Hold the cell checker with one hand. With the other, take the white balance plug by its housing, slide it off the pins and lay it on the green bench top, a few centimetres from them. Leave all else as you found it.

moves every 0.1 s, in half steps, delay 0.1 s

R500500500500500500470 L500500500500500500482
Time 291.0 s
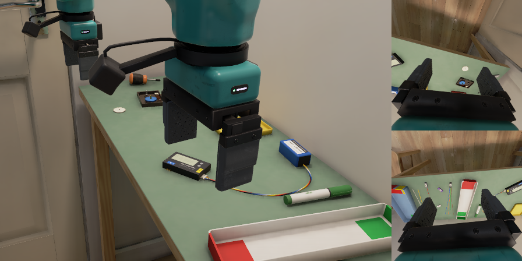C527 R499555348500600500448500585094 L434576473499600499448500586094

R502502505500496500500 L504500497498496499500
R501504514500490500500 L509502491496490500500
R502506529500480500500 L519504486490482501500
R505508544500470500500 L529504477486472501500
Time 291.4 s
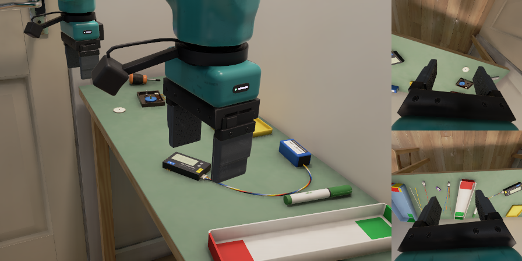C527 R499556351500600500441500581064 L436576471499600496442503581076

R507510552498464499500 L534506473482468499500
R507512552498464499500 L535508474482466499500
R507512552500464500500 L534506476482466499500
R506512551500464500500 L535506474481466501500
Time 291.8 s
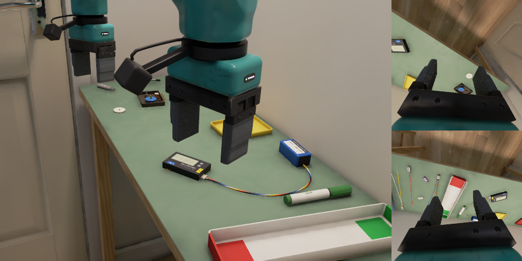C527 R501559363500600499421501562064 L444577465502598483423513563076

R505514553500464500500 L535508474481466501500
R506514551500464500500 L535508474482466499500
R506516551500464500500 L535508474482466499500
R507518552500464500500 L535508474482466499500
